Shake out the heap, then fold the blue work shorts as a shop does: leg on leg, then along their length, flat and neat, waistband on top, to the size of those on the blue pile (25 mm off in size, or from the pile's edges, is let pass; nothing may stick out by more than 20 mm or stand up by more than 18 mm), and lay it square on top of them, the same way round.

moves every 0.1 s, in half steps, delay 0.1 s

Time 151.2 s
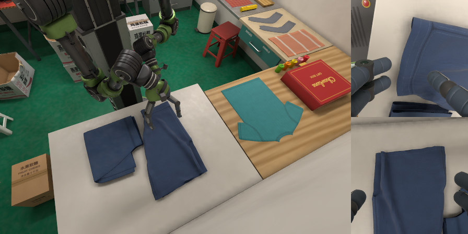C560 R498639325525581447411498455100t500441646i512558647m488558646e419658376 L484681396509598481557479421040t500529646i512472647m488472647e497651499

hold
Lt500504500i500497500m500497500
Lt500512500i500488500m500488500
Lt500520500i500480500m500480500
Lt500525500i500475500m500474500
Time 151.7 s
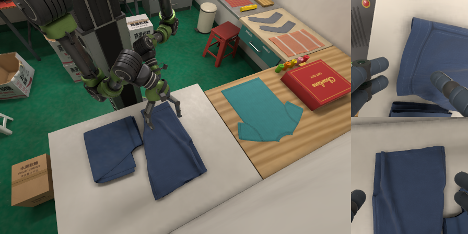C560 R498639325525581447411498455100t500441646i512558647m488558646e419658376 L484681396509598481557479421059t500539646i512462647m488462647e497651499

Lt500527499i500472499m500472499
Lt500522499i500478499m500478499
hold
Lt500506500
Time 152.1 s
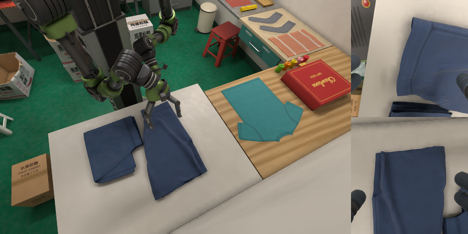C560 R498639325525581447411498455100t500441646i512558647m488558646e419658376 L484681396509598481557479421115t500567645i512434647m488434647e497651499

hold
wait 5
B500502497
B502507487
B505515473
